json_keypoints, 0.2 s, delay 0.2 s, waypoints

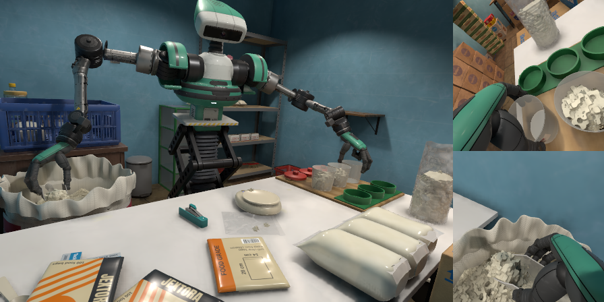R 346 -638 779, 39 8 -92, 25 -97 1, 51, tips 16 11 125, 23 77 126, 4 77 126, -13 76 122, -27 74 109. L 555 380 817, -1 -1 -100, -93 -36 1, 71, tips 15 -5 125, 24 -91 126, 6 -92 126, -10 -41 57, -22 -41 52. Base. Camera 1207 -572 1083, -85 49 -22, 48 87 7
{"right": {"points": [300.1, -648.6, 889.2, 337.5, -604.0, 778.4, 355.1, -672.8, 779.4], "thumb": [16.0, 10.8, 124.6], "index": [22.6, 77.0, 125.7], "middle": [4.5, 76.6, 125.6], "ring": [-13.0, 75.9, 121.7], "little": [-27.0, 74.2, 108.8]}, "left": {"points": [556.4, 381.0, 936.7, 512.7, 363.2, 817.3, 597.6, 396.3, 816.1], "thumb": [15.1, -5.2, 125.0], "index": [23.8, -91.1, 125.6], "middle": [6.5, -91.5, 125.6], "ring": [-9.7, -41.3, 56.8], "little": [-21.6, -41.1, 51.8]}, "base": [0.0, 0.0, 0.000]}

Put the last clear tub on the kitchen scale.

{"right": {"points": [300.5, -647.7, 889.7, 339.7, -610.0, 779.1, 353.8, -665.1, 779.9], "thumb": [18.9, 68.0, 101.6], "index": [20.3, 45.6, 116.3], "middle": [4.1, 57.2, 119.8], "ring": [-12.6, 70.1, 120.5], "little": [-27.1, 70.8, 108.6]}, "left": {"points": [555.8, 380.2, 966.7, 519.5, 366.1, 846.9, 590.8, 393.3, 846.4], "thumb": [15.2, -12.4, 125.3], "index": [23.6, -87.4, 125.8], "middle": [6.4, -86.8, 125.4], "ring": [-9.8, -41.5, 56.6], "little": [-21.2, -40.7, 52.0]}, "base": [0.1, -0.2, 0.000]}
